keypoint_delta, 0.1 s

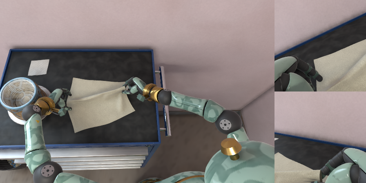R -18 754 375, -72 68 -9, -14 -2 99, 0, tips 13 34 104, 14 47 104, 5 38 53. L -241 786 336, 38 92 8, 13 3 -99, 33, tips 13 -8 104, 13 -70 106, 5 -36 62. Camera 1774, 4 90 44, 100 -5 0

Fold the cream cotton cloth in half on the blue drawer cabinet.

R500500500500500500500500500t500508497i501493498m500500500 L496509501511495497506497505t500500499i500500500m500500499
